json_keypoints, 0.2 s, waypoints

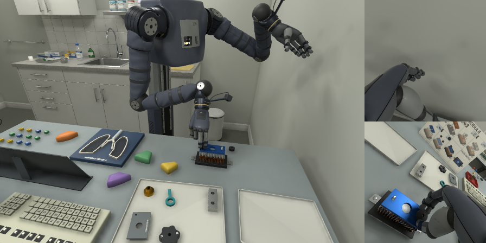R 363 -191 84, 0 1 -100, 54 -84 0, 19, tips 16 29 124, 24 64 125, 6 62 125, -10 42 56, -22 42 51. L 531 183 420, 60 -45 -66, -50 -86 13, 96, tips 15 12 123, 21 -106 124, 4 -106 125, -13 -107 122, -28 -104 102. Base. Camera 758 -741 535, -60 65 -46, 73 68 0
{"right": {"points": [362.8, -192.0, 204.2, 352.8, -174.7, 84.3, 373.9, -207.3, 84.1], "thumb": [15.9, 29.0, 124.4], "index": [23.8, 63.7, 124.7], "middle": [6.1, 62.2, 124.7], "ring": [-9.9, 42.1, 56.0], "little": [-21.8, 42.0, 50.6]}, "left": {"points": [459.2, 237.1, 499.7, 501.9, 133.5, 427.6, 559.8, 232.9, 412.4], "thumb": [15.0, 12.0, 123.1], "index": [21.1, -105.6, 124.2], "middle": [4.0, -106.2, 125.3], "ring": [-12.6, -106.9, 121.5], "little": [-28.1, -104.4, 102.2]}, "base": [0.0, 0.0, 0.000]}

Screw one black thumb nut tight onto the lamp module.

{"right": {"points": [363.2, -190.9, 205.1, 360.1, -178.7, 85.1, 366.8, -203.2, 85.1], "thumb": [15.9, 30.1, 124.4], "index": [23.8, 64.7, 124.7], "middle": [6.1, 63.2, 124.8], "ring": [-9.9, 41.1, 56.0], "little": [-21.4, 42.0, 50.5]}, "left": {"points": [459.4, 236.6, 499.8, 502.1, 133.0, 427.6, 560.0, 232.3, 412.5]}, "base": [0.0, -0.3, 0.000]}
